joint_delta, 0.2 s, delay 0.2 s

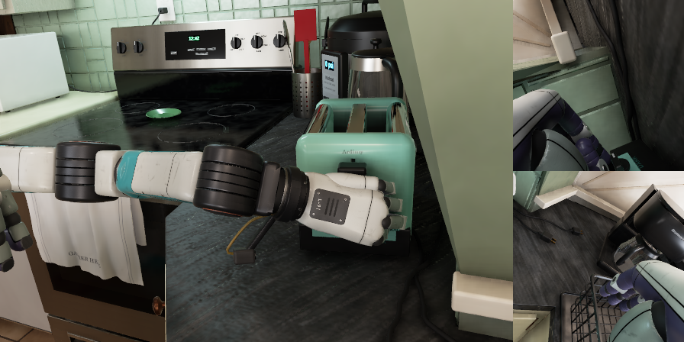R joints 112 20 -58 82 62 -108 51, 623 -50 216, 0 0 -100, 100 0 0, 93, tips 15 -10 122, 21 103 119, 4 105 123, -13 105 119, -28 101 98. L joints 95 19 -67 43 12 -59 -10, 865 314 63, 30 85 -44, -94 34 0, 0, tips 22 -45 80, 18 -50 119, 6 -36 87, -9 -31 78, -19 -32 71. Torso joints 239. Camera 936 -213 351, -39 84 -36, 92 39 -8

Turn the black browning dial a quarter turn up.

L503495500496500498499500t500500501i500501500m500499501r500500500l501500500
